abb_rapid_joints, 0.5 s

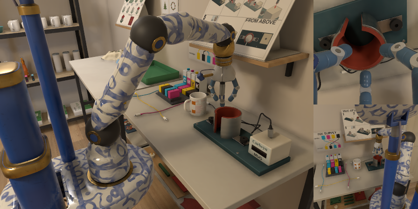R joints 48 27 60 91 -24 71 -29, 533 -27 166, 9 3 -100, 71 70 8, 43, tips 0 -30 146, 26 15 147, -26 14 146. Torso joints 412. Base. Camera -66 -675 561, 39 82 -43, 89 -46 -6
MoveAbsJ [48.1,27.2,60.3,91.1,-24.0,70.7,-29.2], vmax, fine, tool0;
g_MoveTo 43.4;
Set_thumb [0.0,-29.7,146.3];
Set_index [26.0,15.1,147.0];
Set_middle [-25.6,14.4,146.4];
Set_torso [411.7];
Set_base [0.0,0.0,0.0];

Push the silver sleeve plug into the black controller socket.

MoveAbsJ [58.6,33.9,61.8,79.2,-27.6,79.2,-56.8], vmax, fine, tool0;
g_MoveTo 43.1;
Set_thumb [0.0,-29.8,146.3];
Set_index [25.9,15.1,147.0];
Set_middle [-25.4,14.3,146.3];
Set_base [-0.1,0.0,0.0];
